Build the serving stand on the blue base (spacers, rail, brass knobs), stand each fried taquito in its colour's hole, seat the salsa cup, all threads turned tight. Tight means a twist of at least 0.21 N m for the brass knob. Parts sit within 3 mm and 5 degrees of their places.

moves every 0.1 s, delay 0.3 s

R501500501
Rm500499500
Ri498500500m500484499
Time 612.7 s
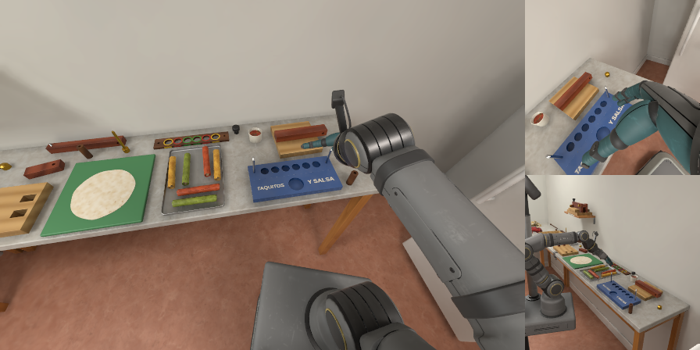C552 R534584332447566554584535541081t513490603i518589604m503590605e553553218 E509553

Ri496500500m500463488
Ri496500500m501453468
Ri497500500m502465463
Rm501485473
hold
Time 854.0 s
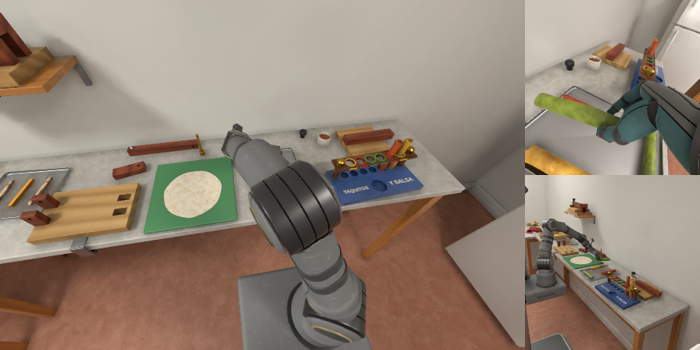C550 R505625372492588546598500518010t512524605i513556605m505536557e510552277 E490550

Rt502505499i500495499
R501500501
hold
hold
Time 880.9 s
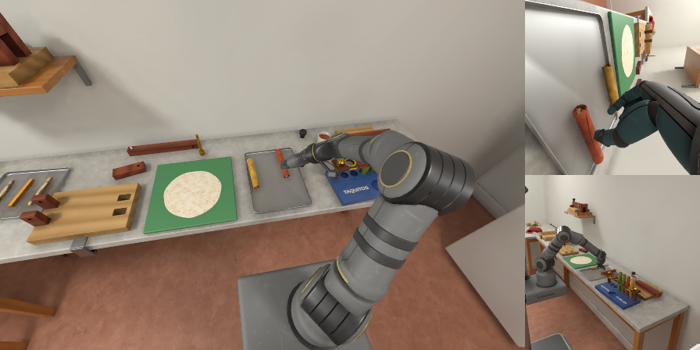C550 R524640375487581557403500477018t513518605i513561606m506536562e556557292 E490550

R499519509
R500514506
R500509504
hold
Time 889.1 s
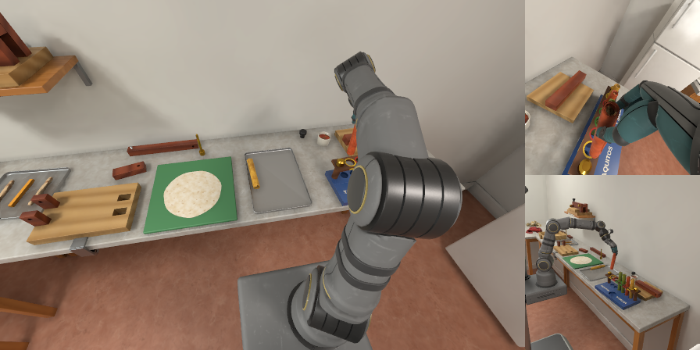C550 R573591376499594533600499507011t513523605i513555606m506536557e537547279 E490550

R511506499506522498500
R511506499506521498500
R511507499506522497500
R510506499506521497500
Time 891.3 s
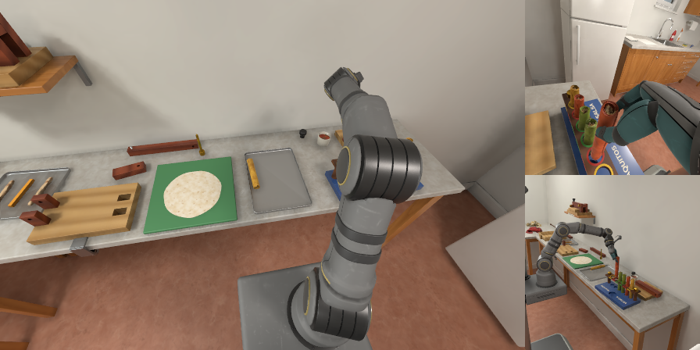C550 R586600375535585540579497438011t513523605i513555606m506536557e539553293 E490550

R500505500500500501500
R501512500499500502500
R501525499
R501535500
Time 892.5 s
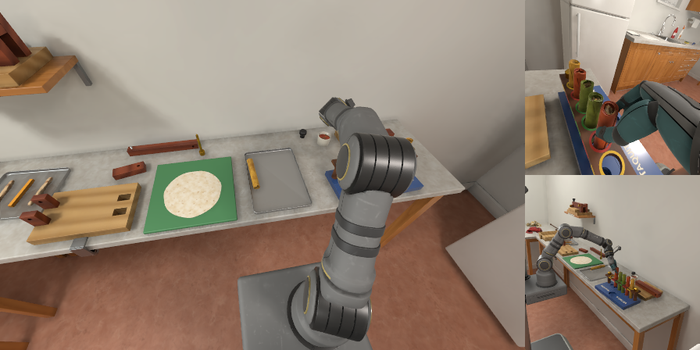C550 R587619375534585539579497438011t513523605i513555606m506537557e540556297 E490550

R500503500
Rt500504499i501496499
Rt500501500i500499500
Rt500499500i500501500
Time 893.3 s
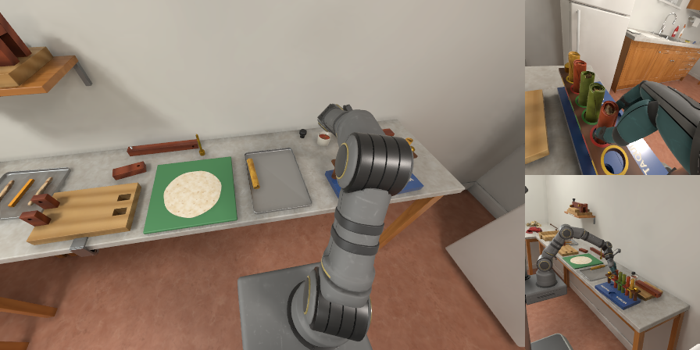C550 R587623375534585539579497438013t513521605i513556606m506537556e540557299 E490550

Rt500497500i500504500m500499503
Rm500499504
Rm500500504
Rm500500503
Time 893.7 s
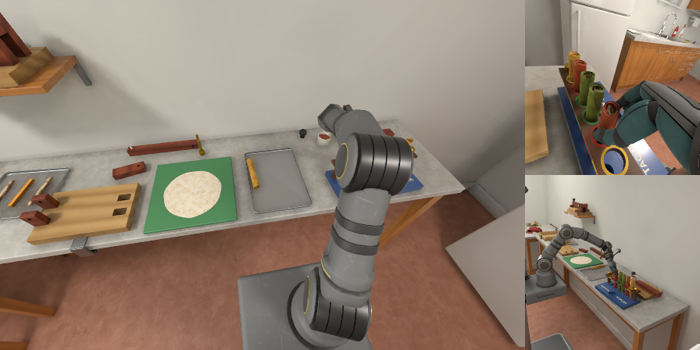C550 R587624375534585539579497438018t513518605i513560606m506537557e540557299 E490550

hold
hold
hold
hold
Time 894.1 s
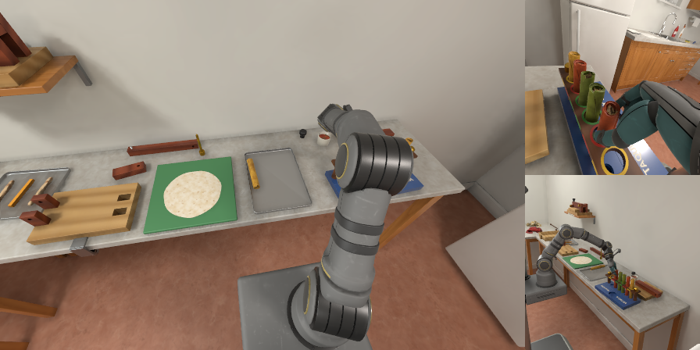C550 R587624375534585539579497438019t512517605i513561606m506537561e540557299 E490550

hold
hold
R500500499m499500501
R499500498t500504500i500495500
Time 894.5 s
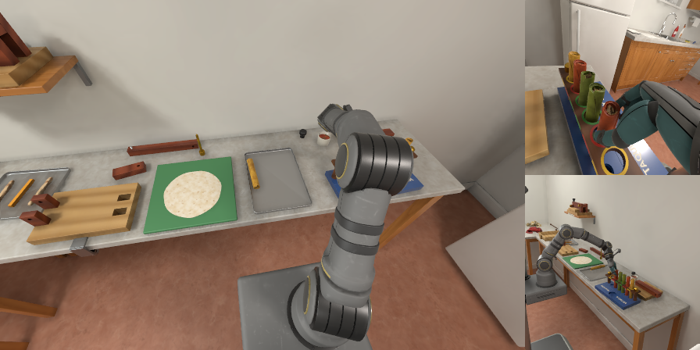C550 R587624375534585539579497438019t512517605i513561606m506536562e540557299 E490550

Rt500506500i500492500
Rt500506500
Rt500506499i500492499
Rt500502499i500495499
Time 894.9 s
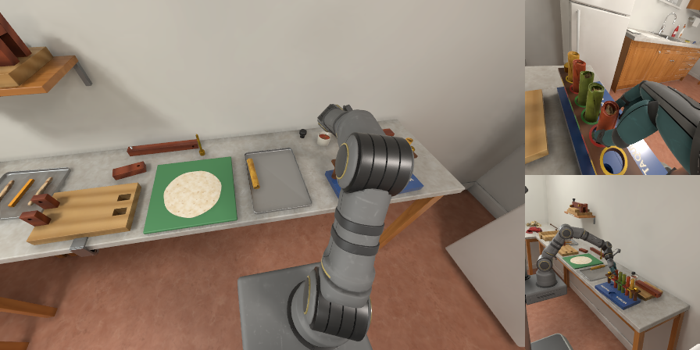C550 R587624374534585539579497438016t513519605i513559606m505536562e540556298 E490550

Rt501505499i501493498m500500498
Rm500500497
R500499500t501507498i501493498
R500498500t500506499m500500497
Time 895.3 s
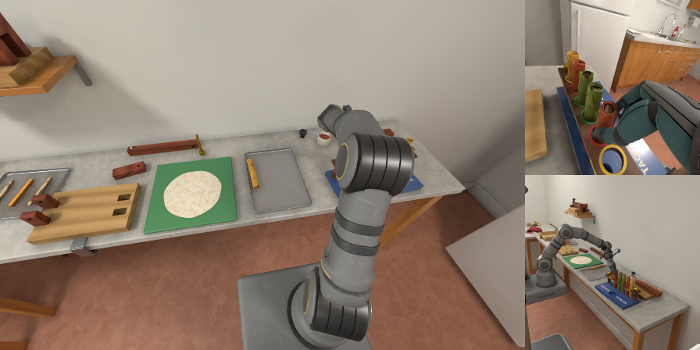C550 R586624374534585539579497438012t512521605i513554606m505536562e540556298 E490550

R501497500
R501498501
R501499502i500495499m500500498
hold
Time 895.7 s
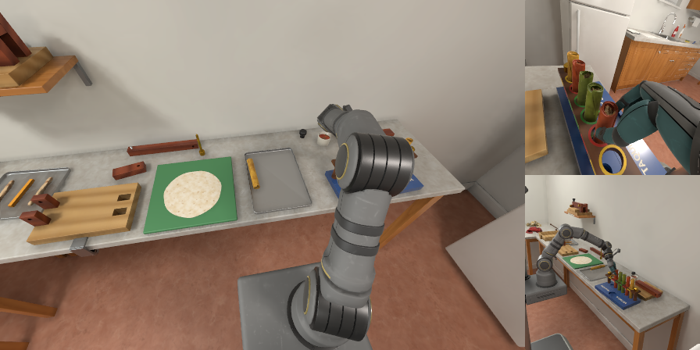C550 R586623374534585539579497438011t513521605i513553606m505537559e540556298 E490550

R500501501
hold
R501502500
hold
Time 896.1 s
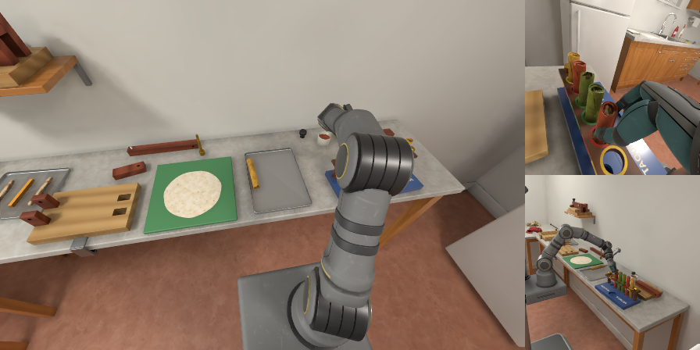C550 R587623374534586539579497438011t513521605i513553606m505537557e540556298 E490550

hold
Rt500505499i501495499
Rt500502500i500498500
Rt500499500i500501500
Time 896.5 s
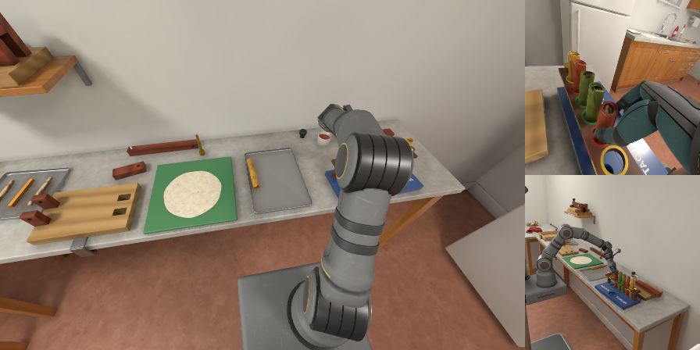C550 R587624374534585539579497438011t513521605i513554606m505537557e540557298 E490550

Rt500498500i500501500
Rt500498500i500502500
Rt500498500i500503500
Rt500495500i500507500m500500501
Rt500497499i500506499m500500502
Rt500499499i500503499m500501503
Rt500501500m500501503
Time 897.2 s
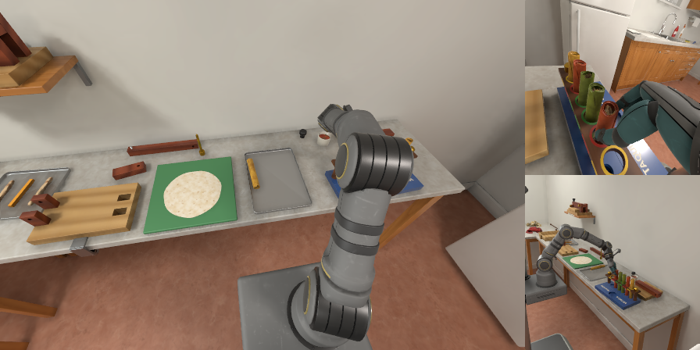C550 R587624374534585539579497438016t512519605i513557606m505537557e540556298 E490550

Rm500500504
hold
hold
hold
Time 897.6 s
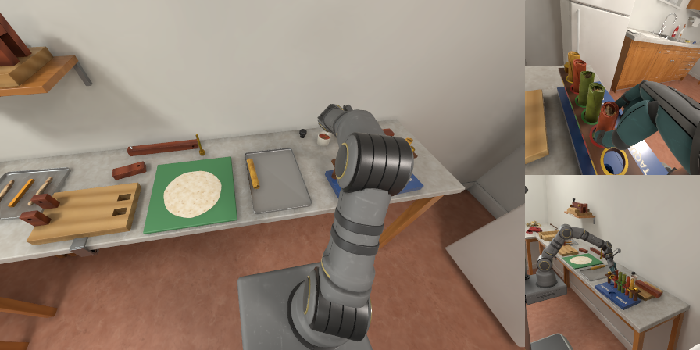C550 R587624374534585539579497438020t512517604i513561605m505537560e540557298 E490550

hold
hold
hold
hold
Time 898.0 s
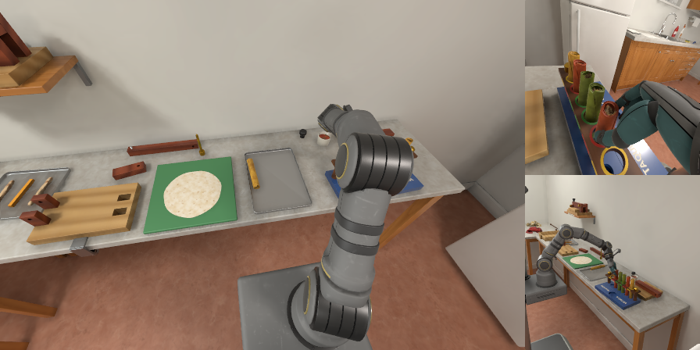C550 R587624374534585539579497438019t512517605i513561605m505537562e540557298 E490550

hold
hold
hold
hold
hold
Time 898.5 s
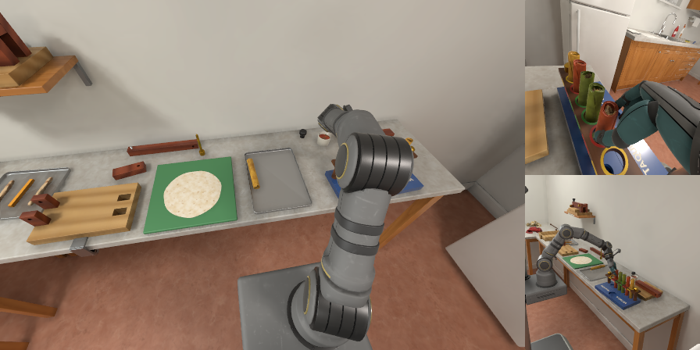C550 R587624374534585539579497438019t512517605i513561605m505537562e540557298 E490550

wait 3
R500495501
R500489500
R500478500
R498470500t500501500
R488467498501497500500t500505499i500496499m500500499
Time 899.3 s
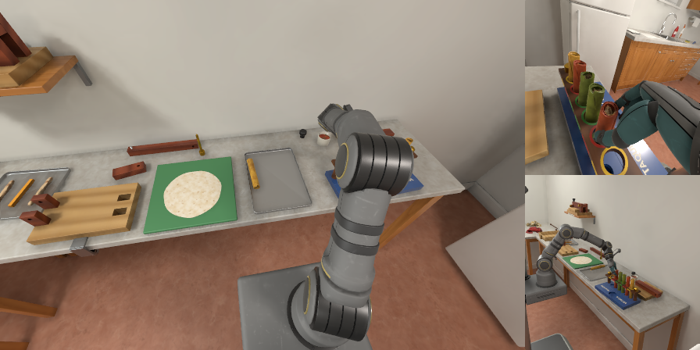C550 R587623375534585539579497438019t512517605i513561605m505537562e540556298 E490550

R474471496502493499500t500501500i500499500m500500501
R458484493503488498500
R448499491503485498500m500500501
R442511491504484499500
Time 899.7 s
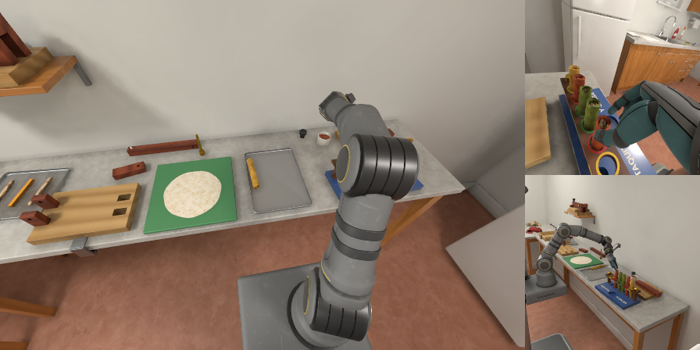C550 R584613374533585540580497440016t513520604i513560605m505536562e539554295 E490550

R441515491504483499500
R440516491504483499500
R440517490504483499500
R440517490504483500500
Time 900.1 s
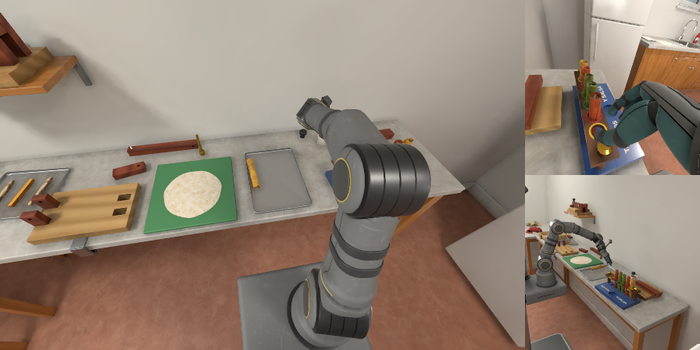C550 R566612371527582550589498455017t512519605i513561605m505536563e535549285 E490550

R443516491504484500500
R457512493503488500500
R473508496502492500500
R484505498501495500500
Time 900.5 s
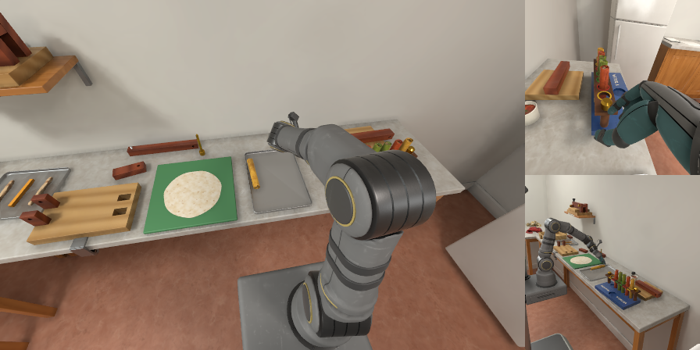C550 R543618368517579559597498475017t512519605i513561605m505536563e531547279 E490550

R487504499501496501500
R488504499500496500500
R488504499500496500500e494500498
R488504499501496500500e490500497
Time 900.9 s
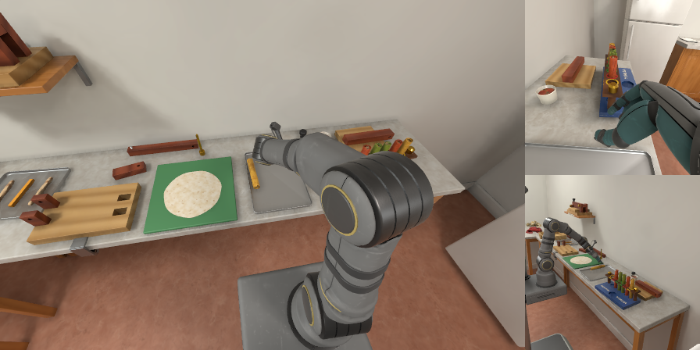C550 R533621366510577563599499485017t512519605i513561605m505536563e529547277 E490550

R487504498501497501500e486500495
R487504498501497500500e484501493
R484505498501496500500e481502491
R481505497501494500500e478502490
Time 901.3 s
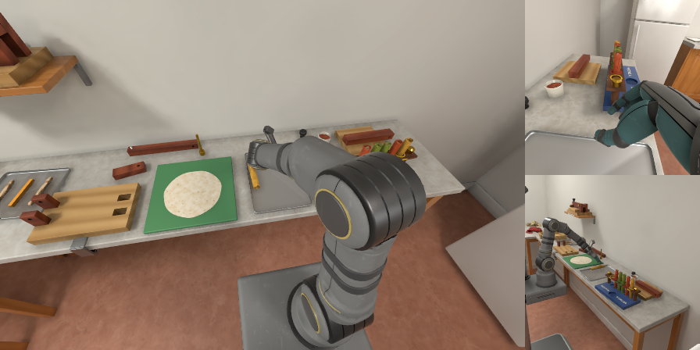C550 R528623366507577564600499490017t512519605i513561605m505536563e527547277 E490550

R479505497502494500500e477502488
R479504497502494500500e477503488
R479505498502494500500e479505488
R473507496502492501500e475506486
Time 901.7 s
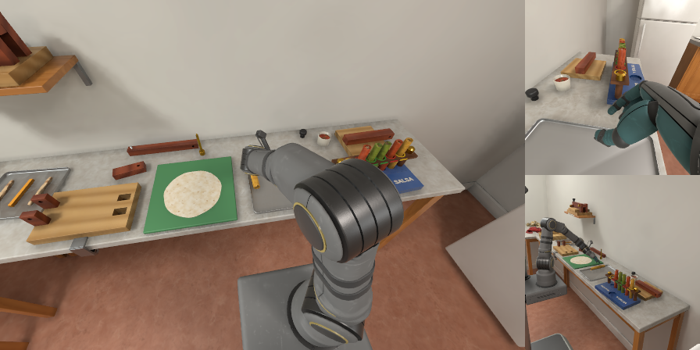C550 R522624365503576565600499496017t512519605i513561605m505536563e521548274 E490550

R461511494503489501500e466511480
R452518493504486501500e456517475
R452527493504486501500e449526475
R462530495503489501500e452529479
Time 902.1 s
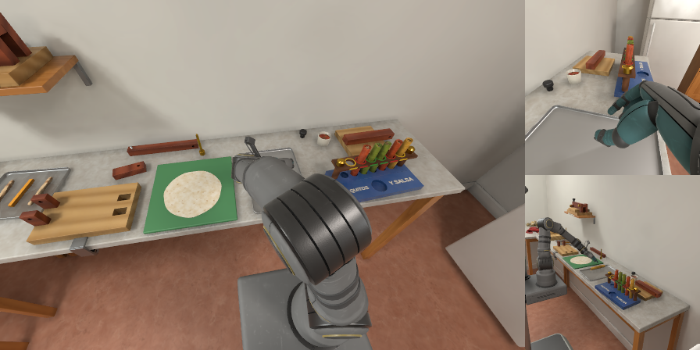C550 R513627363497574567600500504017t512519605i513561605m505536563e513549270 E490550

R474527497501492501500e463526485
R486519498
R494510499500498500500
R499503500
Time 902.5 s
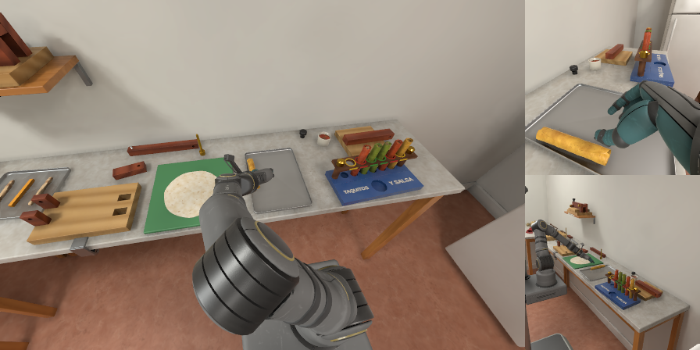C550 R496636361486571569598500520017t512519605i513561605m505536563e496557261 E490550

hold
hold
R501504503
R501510505
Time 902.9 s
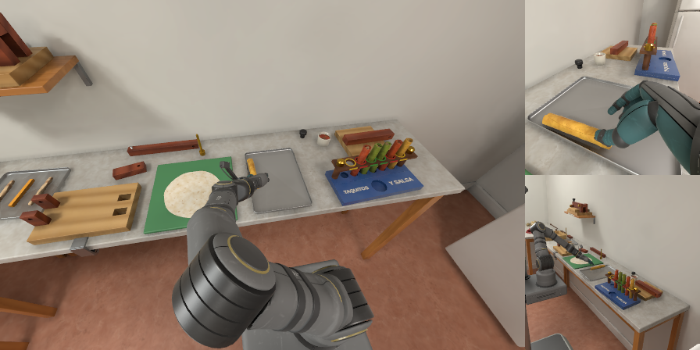C550 R494639360484571569597500522017t512519605i513561605m505536563e490562259 E490550

R500517508500500501500
R500522510e480521506
R500524510e478525505
R499522510e480525504
R499516507e486519503
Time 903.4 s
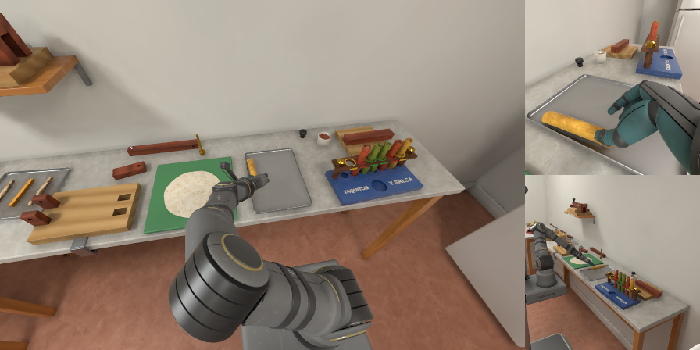C550 R493642362484571569597500522017t512519605i513561605m505536563e487564260 E490550

R500510505e491512502
Re495506500
hold
hold
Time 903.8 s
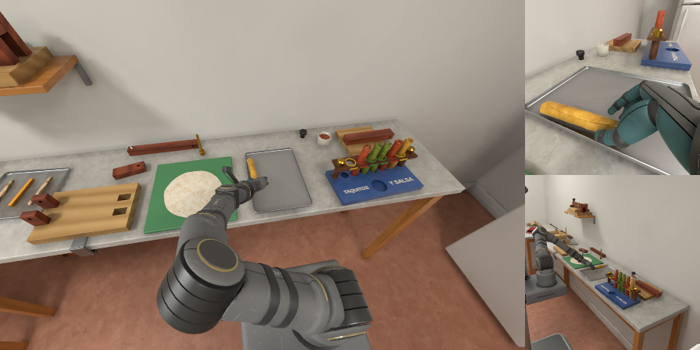C550 R493650365484570569597500522017t512519605i513561605m505536563e480573262 E490550

hold
Rt499504500i500498500
Rt499506500i500496500
Ri500496500
Rt500501500i500495500
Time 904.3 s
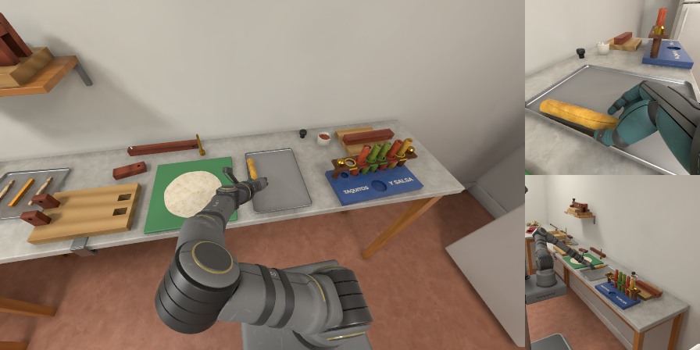C550 R493651366484570569597501523018t513518605i513561605m505536562e479574262 E490550

Ri500495500
Ri500495500
Rt500505499i500498499
Rt500508498i500497498m500500498
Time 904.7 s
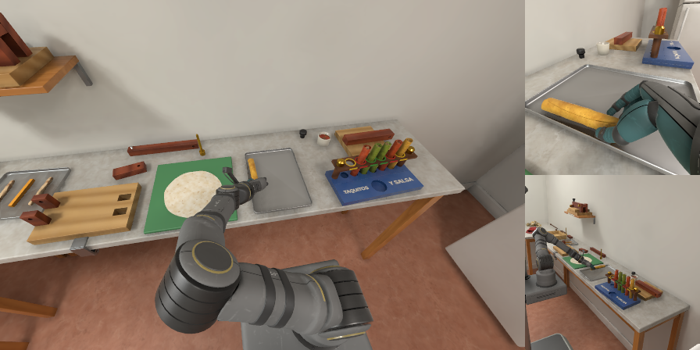C550 R493651366484571569597501523012t513522605i513557605m505536562e479574262 E490550

Rm500500497
R501497500i501495499
R501492500t500505499i501496500m500500498
R501484501m500500498e505494494
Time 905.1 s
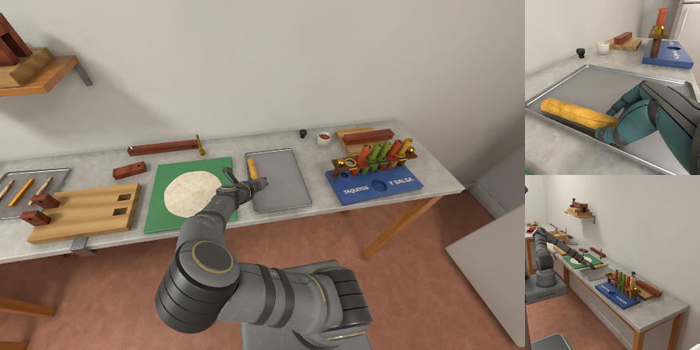C550 R493651366484571569597500522011t513522605i513555605m505536561e479574262 E490550

R501475502i500495499e507491491
R501465503e509489489
R500458504e512485488
R500453505e516482491
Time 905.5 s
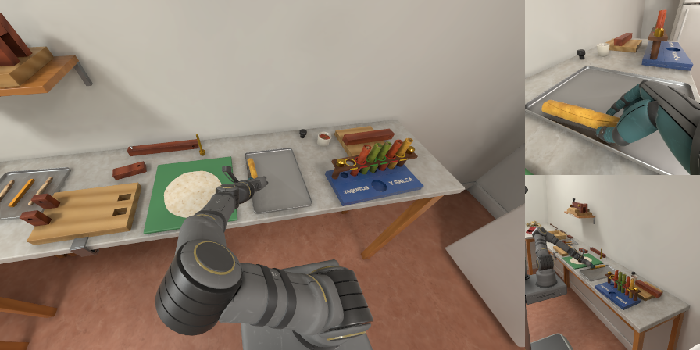C550 R493649365484571569597501523010t513523604i513556605m505536558e480573261 E490550

R499451506e519480494
R499454506t500505499i501494499
R500460505500500500500
R500471504m500501499
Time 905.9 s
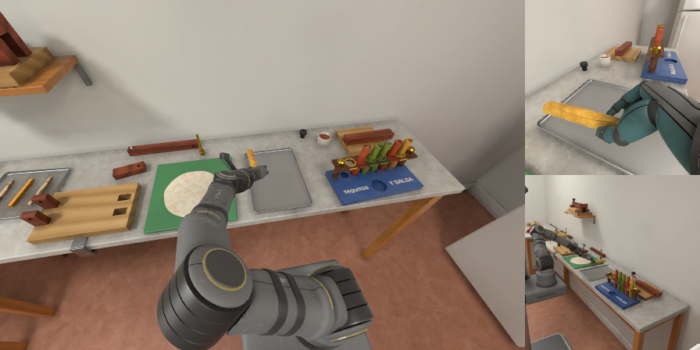C550 R493635367484571569597501523010t513523604i512555605m505536557e484568258 E490550

R501481503
R501490502
hold
hold
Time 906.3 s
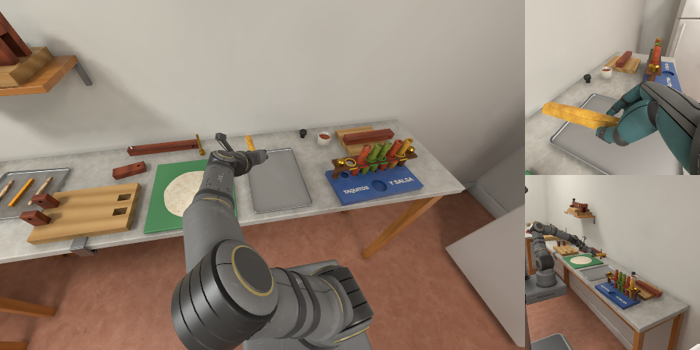C550 R492620368484571569597501523011t513523604i513555605m505537557e491561257 E490550

hold
R508497501496498499500
R517493502491496498500
R528488504486494496500
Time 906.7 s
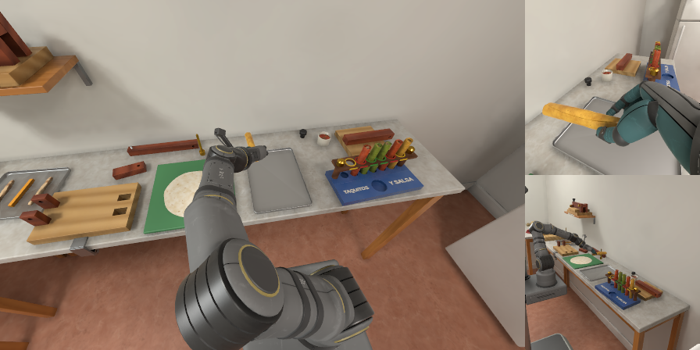C550 R492618368484571569597500523011t512523604i513555605m505537556e492561256 E490550

R535485505483493495500
R538484505481492494500
R539484505480491494500
R538484505480491493500
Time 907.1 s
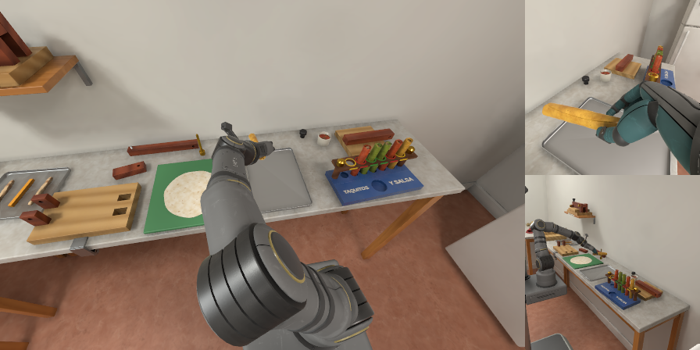C550 R498615369483579559596500528011t512523604i513555605m505537556e498556259 E490550

R538483505480491492500
R537483505481491492500
R538484505481491491500
R537485505481491491500
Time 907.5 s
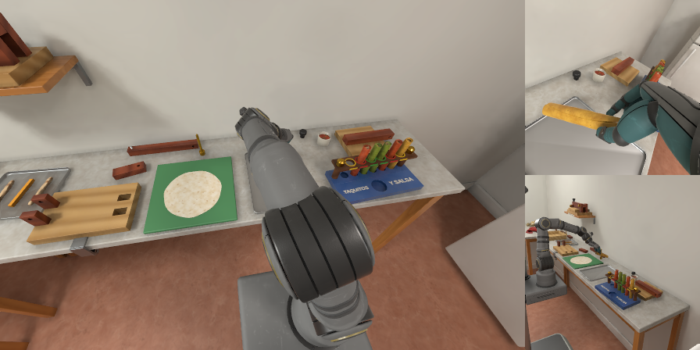C550 R512610370485592536593500538011t512523604i513555605m505537556e512549266 E490550

R537485505481491490500
R536485505482491489500
R537485505482491489500
R537485505482491489500
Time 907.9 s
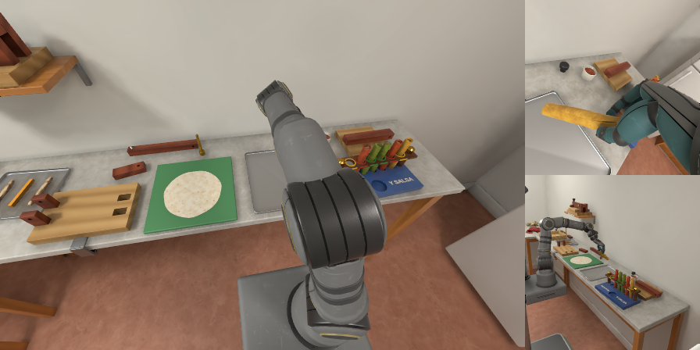C550 R526604371493599512588500548011t512523604i513555606m505537556e517548272 E490550

R537485504482491488500
R537486504483490487500
R536486504484490487500
R537486504484491487500
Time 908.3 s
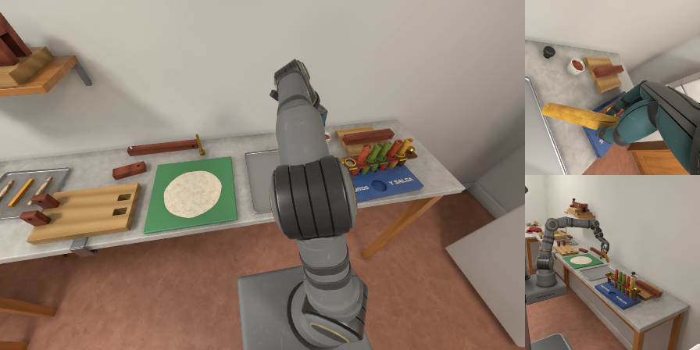C550 R539599371507599489582501557011t512523604i513555606m505537556e514551280 E490550

R536486504484491486500
R536488504485491485500
R536491504485491485500
R536499503486491485500
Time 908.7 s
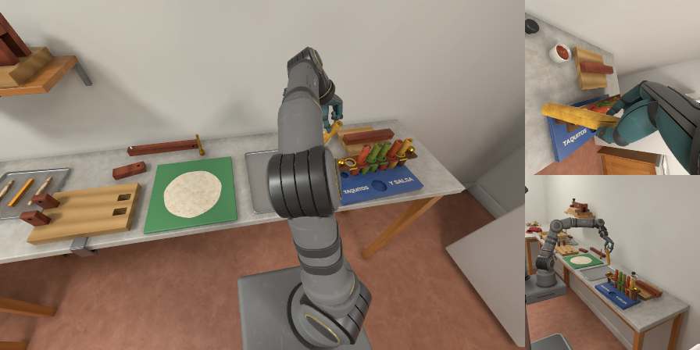C550 R553594372525592471575500566011t512523604i513555606m505537556e513554288 E490550

R535508503486491485500
R530517502489492487500
R523520502492494490500
R513515501495497494500
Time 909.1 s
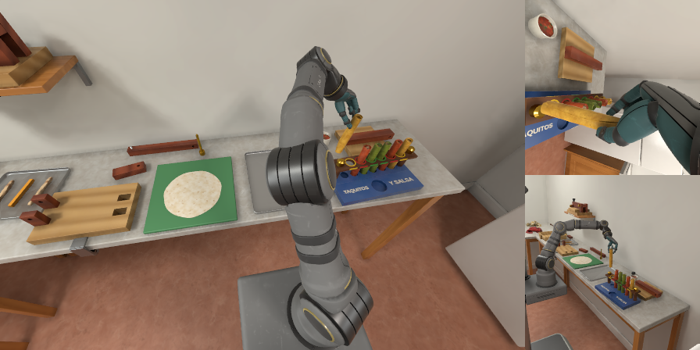C550 R567591373545579459567500574011t512523604i513555606m505537556e514557294 E490550

hold
hold
hold
R502502500501500500500
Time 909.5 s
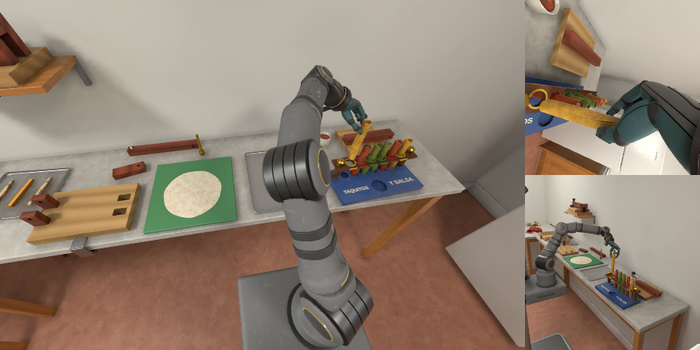C550 R574597373557569455562501579011t512523604i513555606m505537556e513559297 E490550

R503505501502500500500
R505510501504500501500
R506513502504500501500
R505510501503500501500
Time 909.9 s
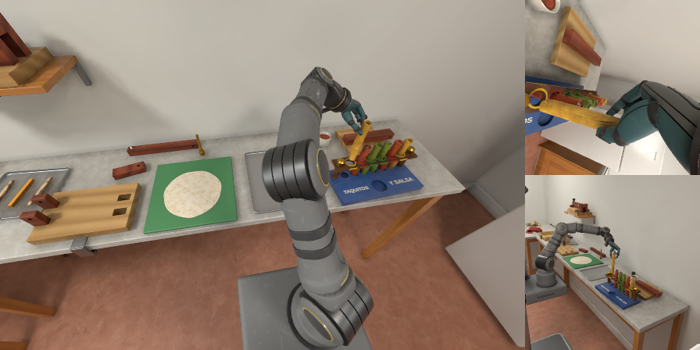C550 R575597373557569455562500579011t512523604i513555606m505537556e512559297 E490550

hold
hold
hold
R500505500
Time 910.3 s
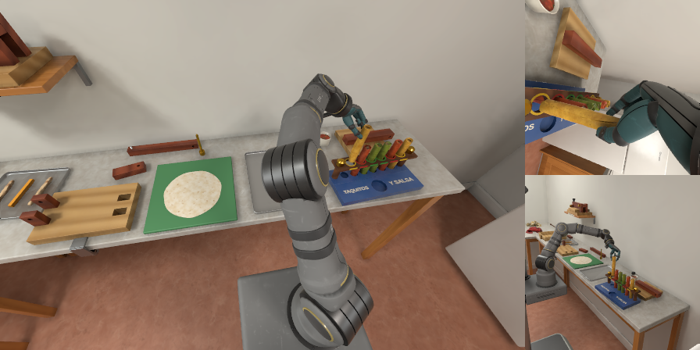C550 R576601374556571458562498578011t512523604i513555606m505537556e512560297 E490550

R500512500499500500500
R500524500
R500534500
R500539500
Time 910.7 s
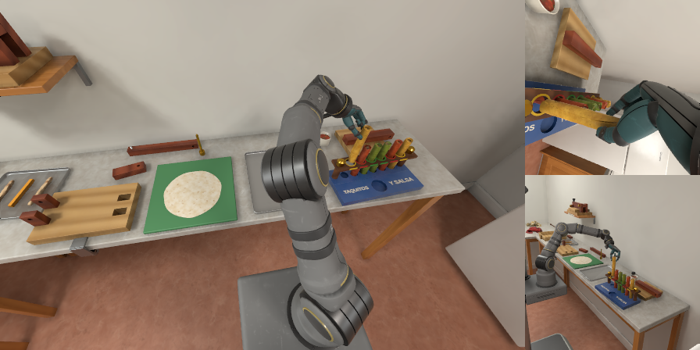C550 R576602374556571458562497578011t512523604i513555606m505537556e512560297 E490550

R500536500
R500528500
R501519500
R501514500
